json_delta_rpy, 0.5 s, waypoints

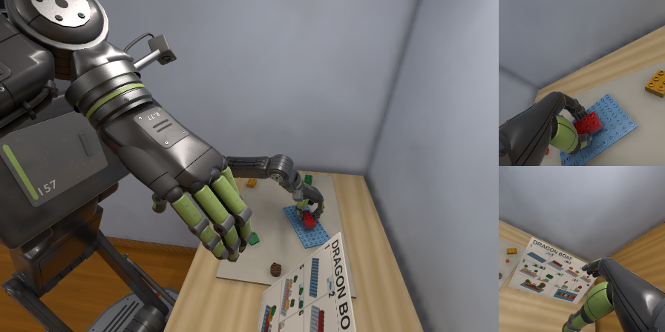R 465 -60 437, 0 0 -100, 100 0 0, 96, tips 15 -12 123, 21 106 124, 4 106 125, -13 107 122, -28 104 102. L 534 403 57, 0 -1 -100, -81 -58 1, 26, tips 15 -26 124, 23 -66 126, 6 -67 125, -10 -41 57, -21 -40 52. Base. Camera 611 -230 648, -35 77 -54, 91 41 -1

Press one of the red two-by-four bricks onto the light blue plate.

{"right": {"position": {"x": -1.4, "y": 1.0, "z": 0.6}}, "left": {"position": {"x": 14.2, "y": -14.4, "z": -11.2}, "rotation": {"roll": 0.2, "pitch": -0.2, "yaw": 4.0}, "grip": 0.11, "thumb": {"thumb_x": 3.9, "thumb_y": -30.6, "thumb_z": -11.7}, "index": {"index_x": -1.5, "index_y": 18.1, "index_z": -6.0}, "middle": {"middle_x": -0.4, "middle_y": 13.8, "middle_z": -5.7}, "ring": {"ring_x": -0.9, "ring_y": -1.7, "ring_z": -1.7}, "little": {"little_x": 0.0, "little_y": -1.0, "little_z": -1.0}}, "base": {"forward": 0.0, "left": -0.1, "turn_left": 0.0}}
